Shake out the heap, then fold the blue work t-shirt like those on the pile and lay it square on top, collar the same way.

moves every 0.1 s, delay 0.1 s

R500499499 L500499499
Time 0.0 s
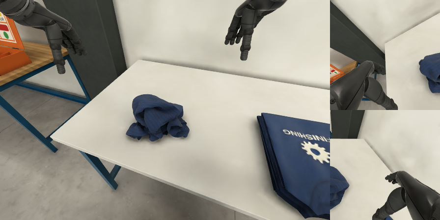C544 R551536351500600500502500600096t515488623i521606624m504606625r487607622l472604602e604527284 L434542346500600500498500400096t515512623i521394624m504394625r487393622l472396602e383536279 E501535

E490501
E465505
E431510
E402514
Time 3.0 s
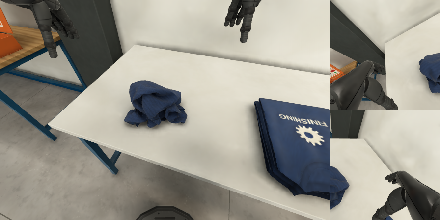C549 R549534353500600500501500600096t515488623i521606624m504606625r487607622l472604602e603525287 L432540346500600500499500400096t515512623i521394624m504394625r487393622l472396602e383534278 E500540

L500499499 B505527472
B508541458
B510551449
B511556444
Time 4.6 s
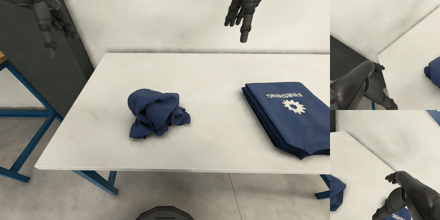C549 R549534353500600500501500600096t515488623i521606624m504606625r487607622l472604602e602525287 L432540346500600500499500400096t515512623i521394624m504394625r487393622l472396602e382534278 E500540

hold
L507501498
L514505498500499500500
L525512498500498500500
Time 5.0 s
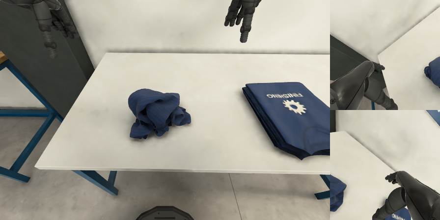C549 R549534353500600500501500600096t515488623i521606624m504606625r487607622l472604602e603525287 L433540346500600500499500400096t515512623i521394624m504394625r487393622l472396602e383534278 E500540

L535517497500497500500
L545521496500497500500
L550522496500496500500
L552524496500496500500e525500523
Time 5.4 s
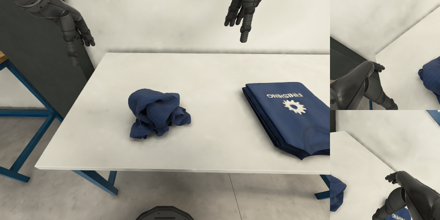C549 R549534353500600500501500600096t515488623i521606624m504606625r487607622l472604602e603525287 L445546345500600500503500400096t515512623i521394624m504394625r487393622l472396602e387535283 E500540

L552525496500496500500e528499523
L552525495500496500500
L552525495500496500500
L549527496501497500500
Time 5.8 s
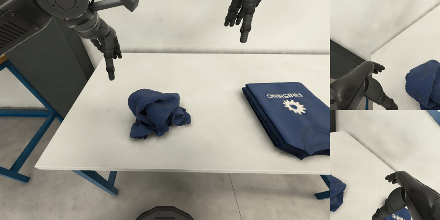C549 R549534353500600500501500600096t515488623i521606624m504606625r487607622l472604602e603525287 L465557344500600500508500400096t515512623i521394624m504394625r487393622l472396602e398535292 E500540

L545529497501497500500
L536535497500497500500
L526541497e519517512
L515548498e508522507
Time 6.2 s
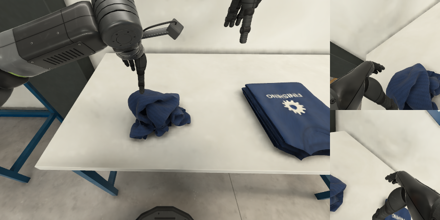C549 R549534353500600500501500600096t515488623i521606624m504606625r487607622l472604602e602526287 L483569343499600500513500401096t515512623i521394624m504394625r487393622l472396602e411539300 E500540

L507552499e502526504
L504551499e500527502
L503546499e500525501
L502534498e501518501
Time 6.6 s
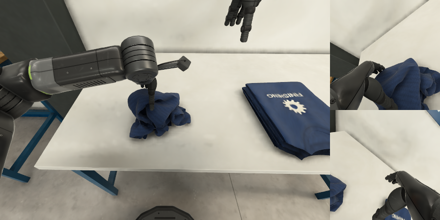C549 R549534353500600500501500600096t515488623i521606624m504606625r487607622l472604602e602525287 L487588343499600500513500401096t515512623i521394624m504394625r487393622l472396602e413548302 E500540

L501522498
L500510499
hold
hold
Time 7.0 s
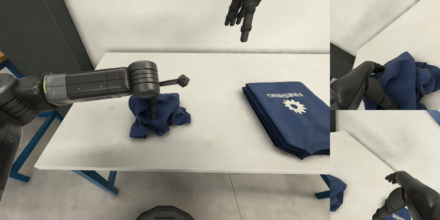C549 R549534353500600500501500600096t515488623i521606624m504606625r487607622l472604602e602525287 L488598342500600500513500401096t515512623i521394624m504394625r487393622l472396602e413553302 E500540

hold
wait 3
L499499498
hold
hold
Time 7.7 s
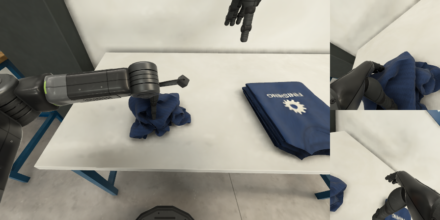C549 R549534353500600500501500600096t515488623i521606624m504606625r487607622l472604602e602525287 L488598342500600500513500401096t515512623i521394624m504394625r487393622l472396602e413553302 E500540

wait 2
Lt500497501i500503501m500504500r500504500l500503502
Lt500496501i500505501m500505500r500505500
Lt500495501m500505500r500505500l500503502
Lt500495501i500506500m500505500r500505500l500504502
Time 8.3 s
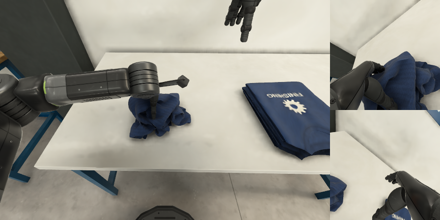C549 R549534353500600500501500600096t515488623i521606624m504606625r487607622l472604602e602525287 L488598342500600500513500401096t515509624i521399625m504398625r488397621l472398604e413553302 E500540

Lt500494500i500505500m500505500r500505500
Lt500495500i500505500m500505500r500505500l500503501
Lt500495500i500505500m500505500r500505500
Lt500495500i500505500m500505500r500506500
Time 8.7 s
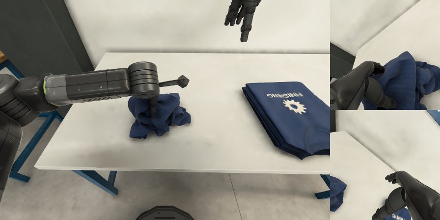C549 R549534353500600500501500600096t515488623i521606624m504606625r487607622l472604602e602525287 L488598342500600500513500401085t515503624i521404625m504403625r488402621l472402606e413553302 E500540

Lt500494500i500505500m500505500r500506500l500504502
Lt500494500i500506500m500505500r500506500l501509504
Lt499495500i500506500m500505500r500506500l501514503
Lt499494500i500506500m500505500r500506500l500509501
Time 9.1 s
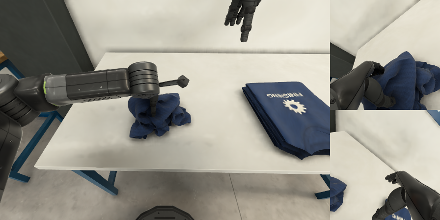C549 R549534353500600500501500600096t515488623i521606624m504606625r487607622l472604602e602525287 L488598342500600500513500401071t515497624i521411625m504410625r488410621l472409609e413553302 E500540

Li500506500m500505500r500505500l500504500
Lt500495500i500506500m500505500r500505500l500504500
Lt500495500i500505500m500505500r500505500l500505500
Lt500495500i500505500m500505500r500505500
